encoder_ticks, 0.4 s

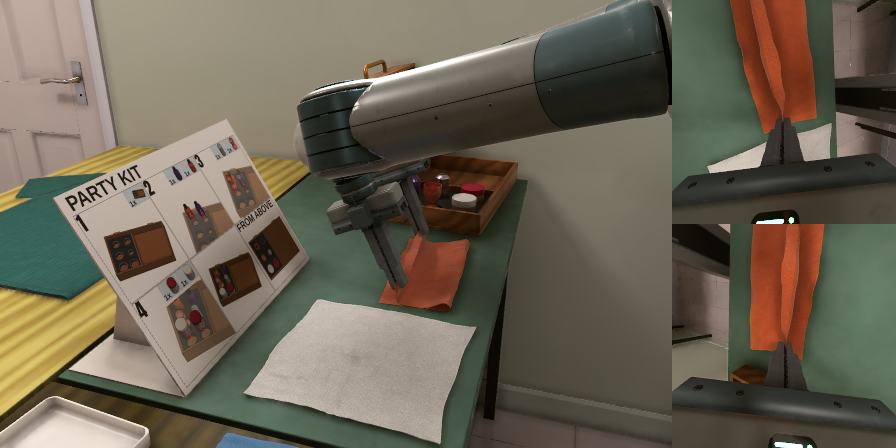R joints 64 40 -82 84 87 -96 -49, 543 -289 44, -40 -1 -92, 91 3 -40, 3. L joints 75 4 -103 72 102 -80 -23, 519 -58 43, -40 -2 -91, -91 -3 40, 3. Torso joints 794. Base. Camera 240 854 558, 37 -84 -39, -92 -39 -3
2776,2506,1111,3004,3036,953,1496,3,2899,2096,881,2865,3210,1133,1792,3,794,0,0,2048

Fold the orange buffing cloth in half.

2779,2468,1087,2919,3039,965,1452,0,2882,2069,870,2774,3228,1126,1728,3,793,0,0,2048
